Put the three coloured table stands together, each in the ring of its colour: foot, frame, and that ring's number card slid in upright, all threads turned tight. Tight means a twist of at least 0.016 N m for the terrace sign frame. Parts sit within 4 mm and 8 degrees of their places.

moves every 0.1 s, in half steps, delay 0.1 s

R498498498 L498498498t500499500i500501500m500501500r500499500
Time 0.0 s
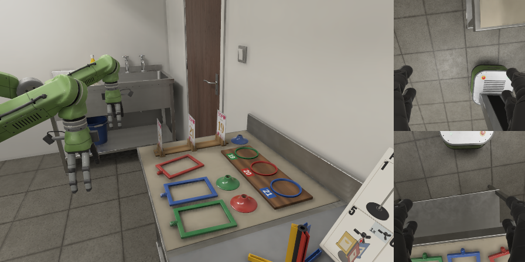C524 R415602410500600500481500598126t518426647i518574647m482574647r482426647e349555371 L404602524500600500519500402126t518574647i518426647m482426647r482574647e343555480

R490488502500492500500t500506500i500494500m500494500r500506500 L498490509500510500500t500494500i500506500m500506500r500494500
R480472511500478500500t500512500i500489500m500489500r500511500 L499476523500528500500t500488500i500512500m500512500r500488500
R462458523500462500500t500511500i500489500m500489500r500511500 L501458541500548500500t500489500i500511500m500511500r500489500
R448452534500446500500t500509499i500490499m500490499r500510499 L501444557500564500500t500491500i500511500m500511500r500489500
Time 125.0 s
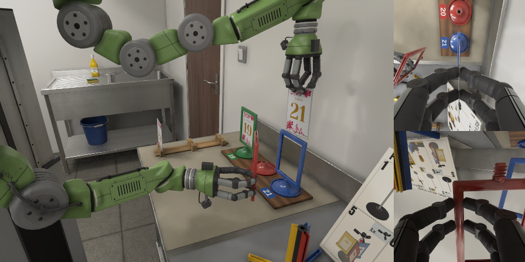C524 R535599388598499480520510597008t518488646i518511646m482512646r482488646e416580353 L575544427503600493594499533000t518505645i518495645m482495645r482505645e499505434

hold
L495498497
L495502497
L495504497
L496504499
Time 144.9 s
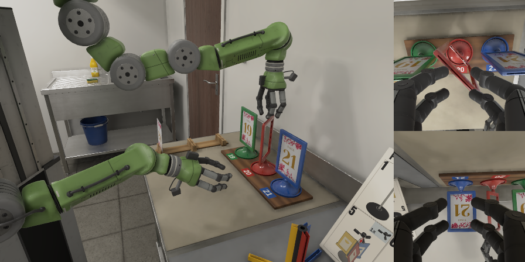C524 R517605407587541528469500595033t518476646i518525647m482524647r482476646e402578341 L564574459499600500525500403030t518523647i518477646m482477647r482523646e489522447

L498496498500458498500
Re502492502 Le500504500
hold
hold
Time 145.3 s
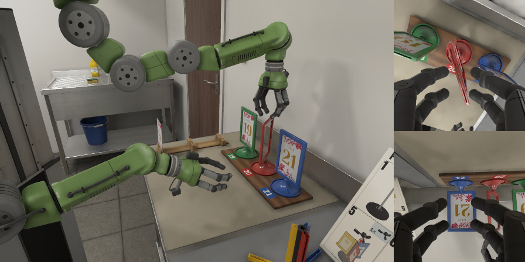C524 R517605407587541528469500595033t518476646i518525647m482524647r482476646e402578341 L564573459500600500565500424030t518523647i518477646m482477647r482523646e488522447

hold
hold
L497496497
hold
hold
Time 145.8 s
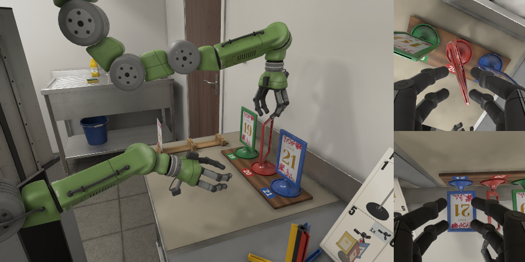C524 R517605407587541528469500595033t518476646i518525647m482524647r482476646e402577341 L564574459500600500565500424030t518523647i518477646m482477647r482523646e488522447

hold
L498512498t500494500i500504501m500505500r500496501
L498528498
L495530497t500494500i500504500m500505500r500495500
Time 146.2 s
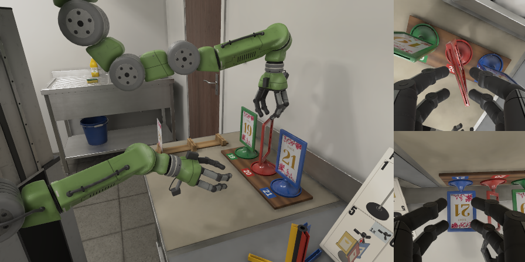C524 R517605407587541528469500595033t518476646i518525647m482524647r482476646e402577341 L564576459500600500565500424025t518519647i518479647m482479647r482521647e488523447

L496520499t500494500i500506500m500505500r500494500
L498508498500502500500t500494500i500506500m500505500r500494500
L498502498500504500500t500494500i500506500m500505500r500494500
L497498497500506500500t500494500i500506500m500505500r500494500
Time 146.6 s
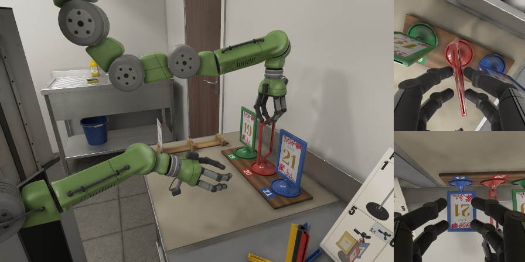C524 R517605407587541528469500595033t518476646i518525647m482524647r482476646e402577341 L564580459500600500564500423013t518513647i518484647m482485647r482516647e488525447

L495498497500510500500t500494500i500506500m500505500r500494500
L496498499500520500500t500499499i500501499m500506499r500494499
L498498498502532500500t500494497i500508496m500506497r500493496
L498500498502550500500t500486493i500521490m500518491r500481490
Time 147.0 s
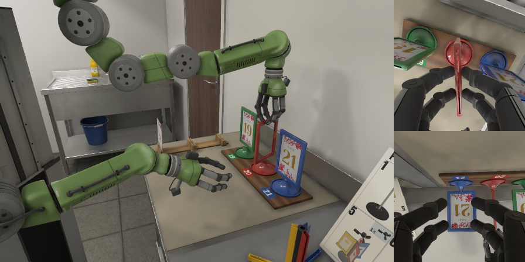C524 R517605407587541528469500595033t518476646i518525647m482524647r482476646e402577341 L564580459500600500555500416007t518509647i518487647m482489647r482511648e488526447

L498500498500570500500t500478488i500531483m500528484r500471483
L498500498500590500500t500477487i500534481m500531482r500469482e502518502
Re500502502 L496500499500604500500i500533481
L496500499500610500500
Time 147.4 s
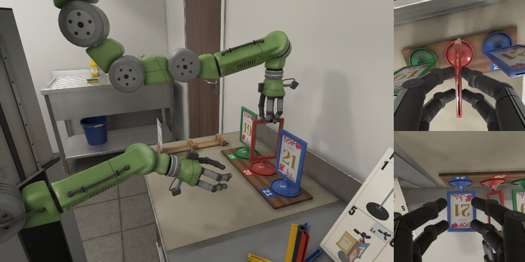C524 R517606407587541528469500595033t518476646i518525647m482524647r482476646e402578341 L564580459500600500501500400003t518507646i518489646m482490646r482509646e489528447

Re502494502 L498502500500610500500e507524503
L498502498500610500500
L498504498500610500500
L498504498500610500500
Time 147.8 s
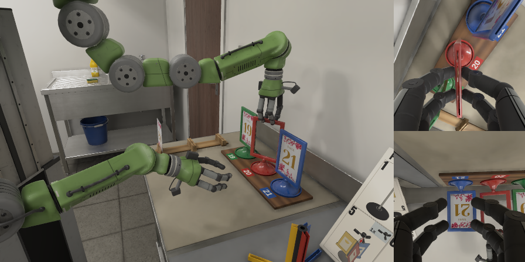C524 R517605407587541528469500595033t518476646i518525647m482524647r482476646e402577341 L564580459500600500435500424003t518507646i518489646m482490646r482509646e489533447

L496504499500612502500
Re500498500 L498504498500612502500e506520501
L498504498500610500500
L498504500500610500500
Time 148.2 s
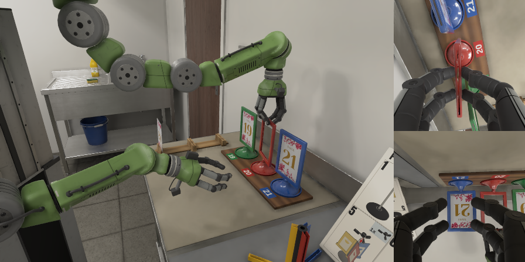C524 R517605407587541528469500595033t518476646i518525647m482524647r482476646e402577341 L564580459500600500400500507003t518507646i518489646m482490646r482509646e490536447

L498504500500612502500
L498504498500612502500
L498504498500610500500
L498504498500610500500
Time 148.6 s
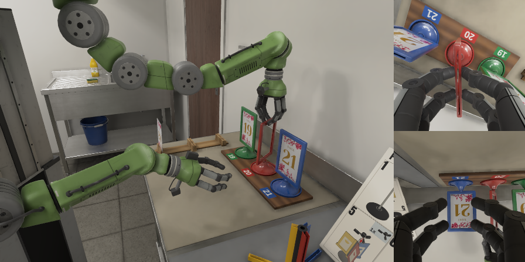C524 R517605407587541528469500595033t518476646i518525647m482524647r482476646e402577341 L564580459500600500437500578003t518507646i518489646m482490646r482509646e491539447

L498504498500610500500
L498504498500612500500
Re500498500 L498504498500612500500e504520499
L497504497500610500500
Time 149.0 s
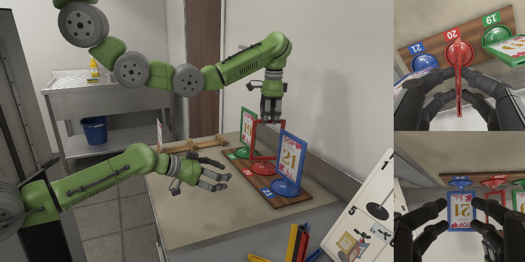C524 R517605407587541528469500595033t518476646i518525647m482524647r482476646e402577341 L564580459499600500515500599003t518507646i518489646m482490646r482509646e492540447

L497504497500610500500
L497504497500612498500
L497504497500612498500
L497504497500610500500
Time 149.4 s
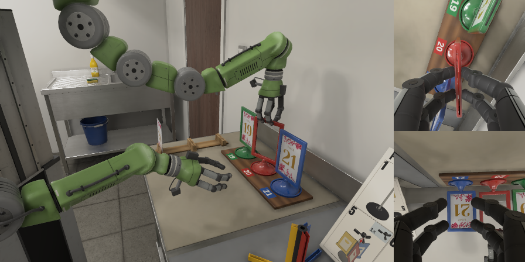C524 R517605407587541528469500595033t518476646i518525647m482524647r482476646e402577341 L564581459500600500576500564003t518507646i518489646m482490646r482509646e492543447

L497504497500610500500
L497504497500610500500
L497504497500608500500
L497502495498594500500
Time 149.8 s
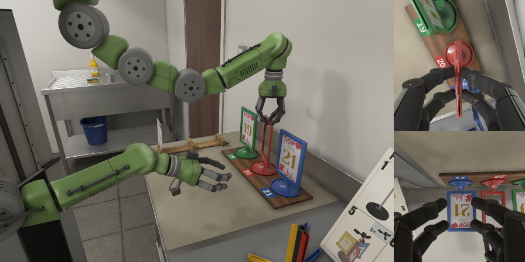C524 R517605407587541528469500595033t518476646i518525647m482524647r482476646e402577341 L564581459500600501598500478003t518507646i518489646m482490646r482509646e493545447

L495502495498572500500
L495502497500540500500
L495502497500514500500
hold
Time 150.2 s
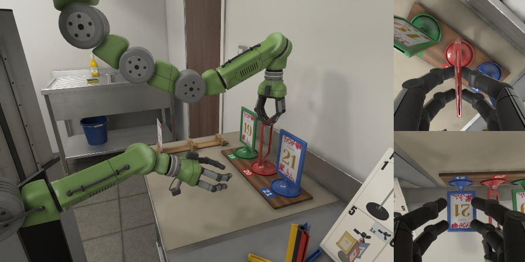C524 R517605407587541528469500595033t518476646i518525647m482524647r482476646e402577341 L564581459500600500579500439003t518507646i518489646m482490646r482509646e493545447

hold
Lt500488494i500517492m500517492r500484492
L497500497t500499500i500501500m500501500r500499500
Lt500501500i500499500m500499500r500501500
L495496497t500501500i500499500m500499500r500501500
L495488497500494500500t500502499i500499499m500499499r500501499
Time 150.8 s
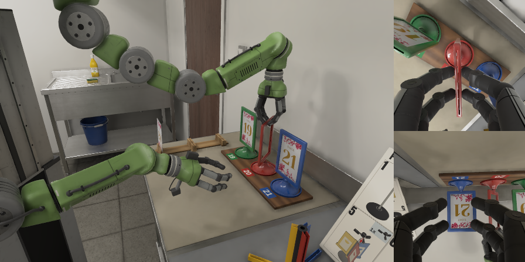C524 R517605407587541528469500595033t518476646i518525647m482524647r482476646e402577341 L564581459500600500579500438007t518509647i518486647m482488647r482511647e493545447

L497478497500486500500t500502500i500498500m500498500r500502500
L498468498500464500500t500510500i500492500m500491500r500509500
L496464499500440500500t500513500i500489500m500488500r500511500
L493476497500414500500t500510500i500493500m500491500e494458499
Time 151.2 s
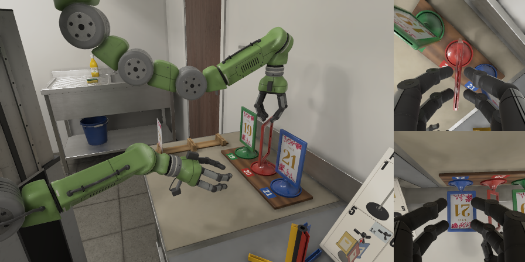C524 R517605407587541528469500595033t518476646i518525647m482524647r482476646e402577341 L565577459500600500586500449014t518513647i518483647m482485646r482514646e493542447

Re502506502 L495490497500396500500m500496500e487454499
Re502516502 L498496498500388500500e489460498
L496500499500386500500
L500494498502386500500
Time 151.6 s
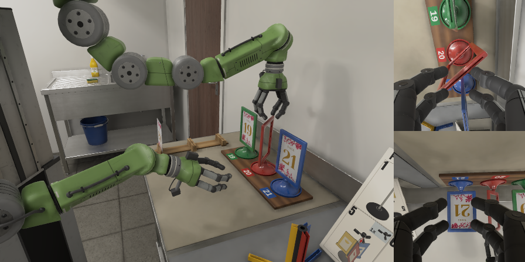C524 R517605407587541528469500595033t518476646i518525647m482524647r482476646e402578341 L564574459500600500596500529031t518523647i518477647m482477646r482523646e491534447

L498500498500388500500
L496498499500388500500
L496498499500386500500
L497496497500386500500
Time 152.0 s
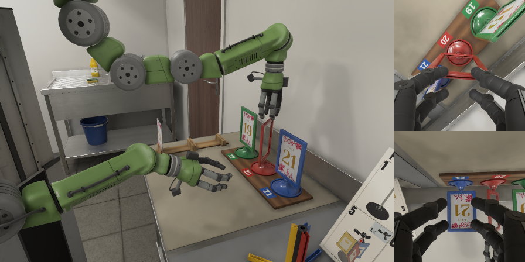C524 R517605407587541528469500595033t518476646i518525647m482524647r482476646e402578341 L564575459500600500542500591031t518523647i518477647m482477646r482523646e490529447

L497498497500386500500
L496498499502386500500
L496498499500386500500e502490500
L498496498500386500500
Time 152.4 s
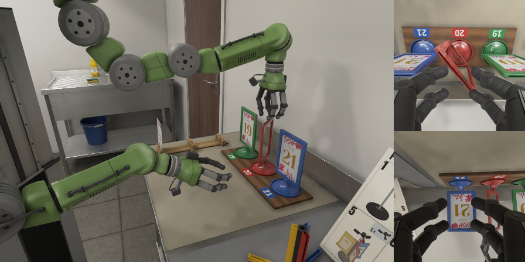C524 R517605407587541528469500595033t518476646i518525647m482524647r482476646e402578341 L564574459500600500459500591031t518523647i518477647m482477646r482523646e489524447

L498496498500386500500e502492500
L498496498500386500500e502496500
L496500499500386500500e502500500
L496498499500386500500e502502500
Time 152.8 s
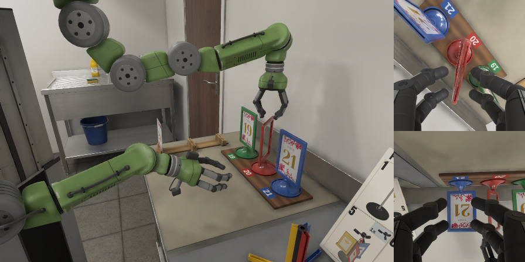C524 R517605407587541528469500595033t518476646i518525647m482524647r482476646e402578341 L564574459500600500408500539031t518523647i518477647m482477646r482523646e489523447

L496498499500386500500e502500500
L498498498500386500500e502502500
Re502492502 L498498498502386500500e502504500
Re502494502 L497498497502386500500e502500500
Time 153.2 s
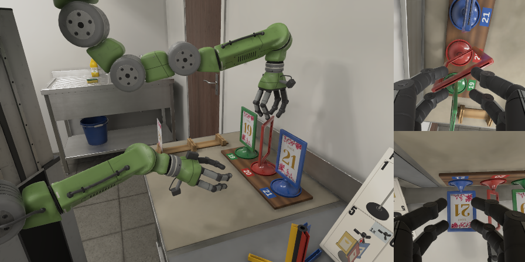C524 R517605407587541528469500595033t518476646i518525647m482524647r482476646e402578341 L564575459500600500415500448031t518523647i518477647m482477646r482523646e489523447

L497496497500386500500e504500499
L496498499500384500500
L498496498500384500500e498496500
L498496498500386500500e500498500
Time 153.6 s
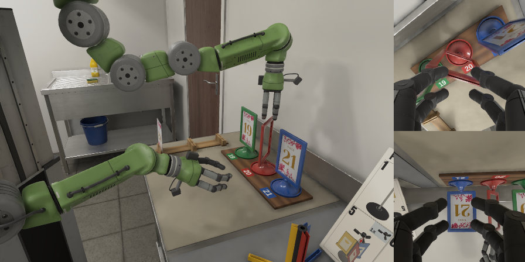C524 R517605407587541528469500595033t518476646i518525647m482524647r482476646e402578341 L564575459499600500473500404031t518523647i518477647m482477646r482523646e489523447

Re502492502 L496498499502390500500e502502500
L498496498502404500500
L495500497500426500500
L495500497500458500500
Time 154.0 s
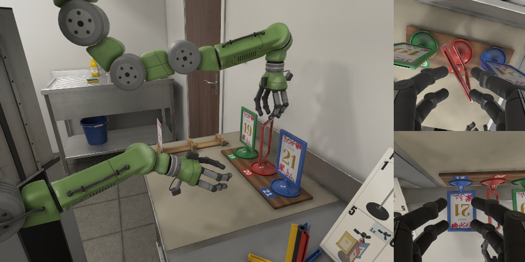C524 R517605407587541528469500595033t518476646i518525647m482524647r482476646e402577341 L564574459500600500555500417031t518523647i518477647m482477646r482523646e489522447

L498498498
hold
hold
L496512499t500497500i500503500m500502500r500498500
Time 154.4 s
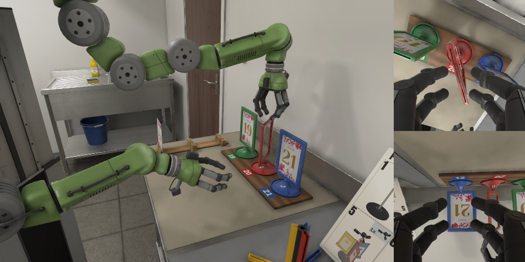C524 R517605407587541528469500595033t518476646i518525647m482524647r482476646e402577341 L564575459499600500565500424031t518523647i518477647m482477646r482523646e488521447

L496526499t500494500i500505500m500505500r500496500
L496530499i500505500r500496500
L498520498t500494500i500505500m500505500r500496500
L498510498500502498500t500494500i500505500m500505500r500496500
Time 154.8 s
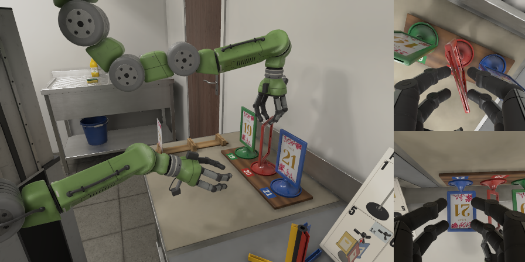C524 R517605407587541528469500595033t518476646i518525647m482524647r482476646e402577341 L564579459499600500565500424022t518518647i518481647m482480646r482520646e488523447

L497502497500504498500t500494500i500505500m500505500r500496500e502512500
L497498497500506500500t500494500i500506500m500505500r500496500
L498498498500510500500t500494500i500506500m500505500r500496500
L498496498500520500500t500494500i500506500m500505500r500495500
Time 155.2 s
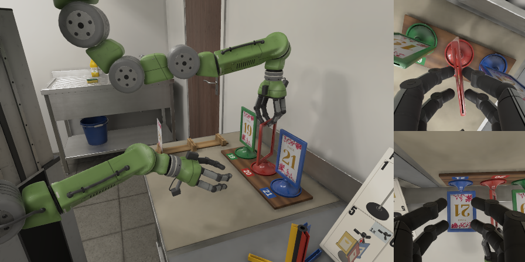C524 R517605407587541528469500595033t518476646i518525647m482524647r482476646e402578341 L564581459500600500563500422009t518511647i518486647m482486647r482516646e488526447

L496498499500532500500t500500499i500501499m500505500r500496500
L496498499500552500500m500505500r500495500
L498498498500570500500t500492497i500510496m500506497r500494497
L498500498500588500500t500483493i500522490m500517491r500482491
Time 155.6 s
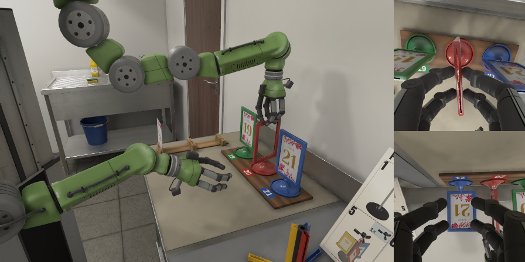C524 R517605407587541528469500595033t518476646i518525647m482524647r482476646e402578341 L564581459499600500535500406008t518510647i518487647m482490647r482512647e488526447

Re502498502 L498502498500604498500t500477488i500532483m500528483r500472484e504526499
L497502497500610498500t500476486i500535480m500530481r500470482
L495502497500610500500t500477487m500530482r500471483
L496502499500610500500i500534481
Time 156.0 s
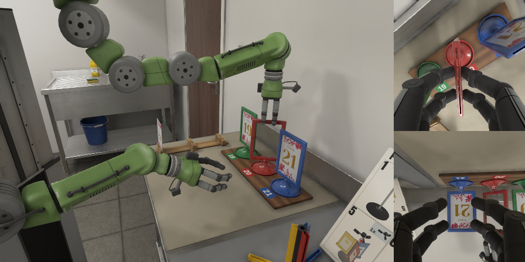C524 R517605407587541528469500595033t518476646i518525647m482524647r482476646e402578341 L564581459500600500461500408003t519507646i518488647m482491646r482510645e489531447

Re502498502 L498504498500610500500e506522501
L498504498500610500500
L497502497500612502500
L498504498500612502500
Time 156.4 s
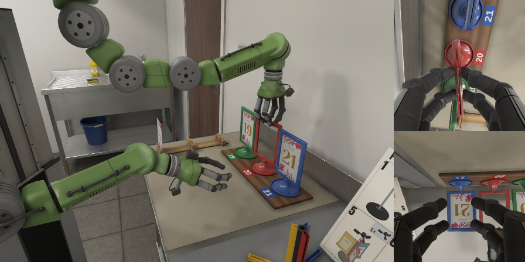C524 R517605407587541528469500595033t518476646i518525647m482524647r482476646e402578341 L564581459501600500410500456003t519507646i518488647m482491646r482510645e489535447

L498504498500612500500
Re500498500 L496504499500610500500e504522501
L497504497500610500500
L497504497500610500500
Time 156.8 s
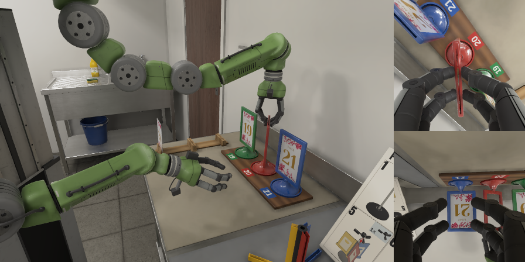C524 R517605407587541528469500595033t518476646i518525647m482524647r482476646e402577341 L564581459500600500411500546003t519507646i518488647m482491646r482510645e490538447

L497504497500610502500
L497504497500612502500
L497504497500612500500
L495504497500610500500
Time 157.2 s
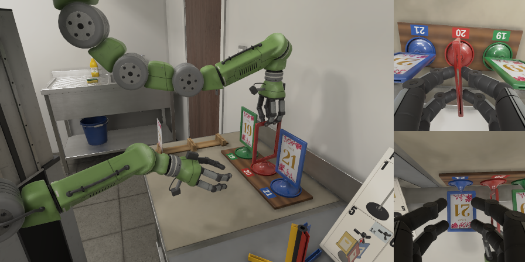C524 R517605407587541528469500595033t518476646i518525647m482524647r482476646e402577341 L564582459500600500474500597003t519507647i518488647m482491646r482510645e491540447

L495504497500610500500
L498504498500612500500
L498504498500612500500
L495504497500610500500
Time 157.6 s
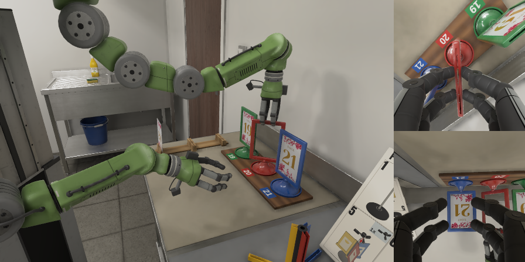C524 R517605407587541528469500595033t518476646i518525647m482524647r482476646e402577341 L564582459500600500553500585003t519507647i518488647m482491646r482510645e492542447

L495502497500610500500
L495502497500610500500
L496502499500610500500
L496502499498610500500
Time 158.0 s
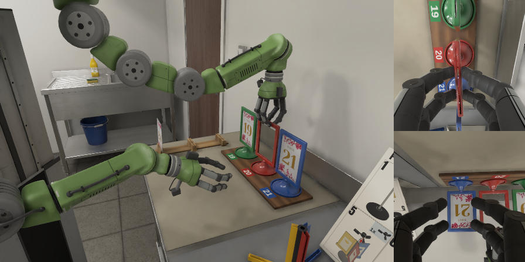C524 R517605407587541528469500595033t518476646i518525647m482524647r482476646e402577341 L564582459500600500598500519003t519507647i518488647m482491646r482510645e492544447

L496502499498608500500
L496502499500594500500
L496502499500572500500
L496502499500540500500
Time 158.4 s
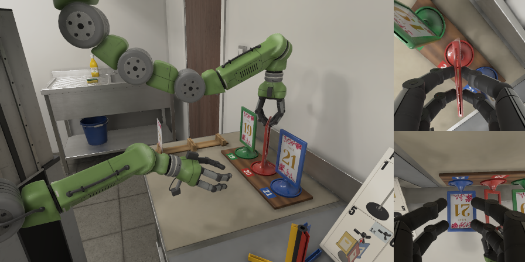C524 R517605407587541528469500595033t518476646i518525647m482524647r482476646e402577341 L564582459500600500589500454003t519507647i518488647m482491646r482510645e492545447

hold
hold
Lt500482491i500526487m500523487r500478488
L496500499t500494498i500509497m500508497r500492497
Lt500501500i500499500m500499500r500501500
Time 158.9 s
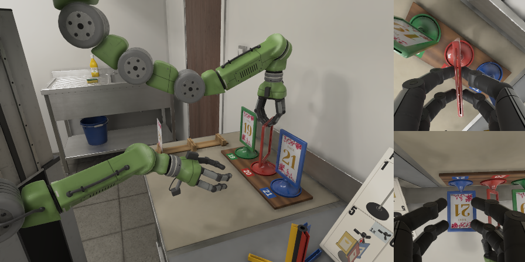C524 R517605407587541528469500595033t518476646i518525647m482524647r482476646e402577341 L564582459500600501579500438003t519507647i518488647m482491646r482510646e492545447

L498496498t500501500i500499500m500499500r500501500
L498488498498496500500t500501500i500499500m500499500r500501500
L498478498500488500500t500502500i500498500m500499500r500502500
L496468499500466500500t500507499i500495499m500495499r500505499
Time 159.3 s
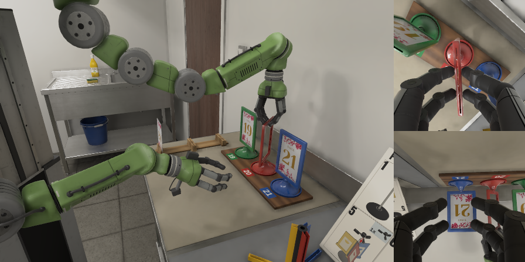C524 R517605407587541528469500595033t518476646i518525647m482524647r482476646e402577341 L564581459500600500580500440008t519510647i518486647m482489646r482513646e492544447

L495464497500444500500t500511499i500492499m500491500r500509500
Re502502502 L493476497500422500500t500508500i500495500r500507501e498468500
L495490497500406500500t500504500i500498500m500496501r500503501
L498498498500398500500
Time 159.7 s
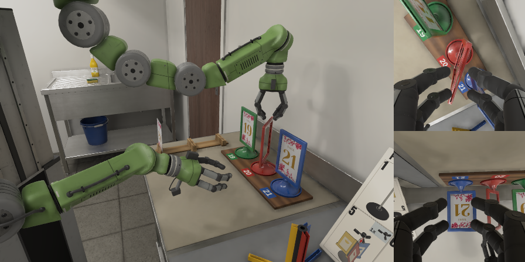C524 R517605407587541528469500595033t518476646i518525647m482524647r482476646e402578341 L564575459500600500598500483025t519520647i518479647m482481646r482520646e493539447

L498500500500396500500
L498498498500396500500
L496498499500396500500
L495496497502396500500
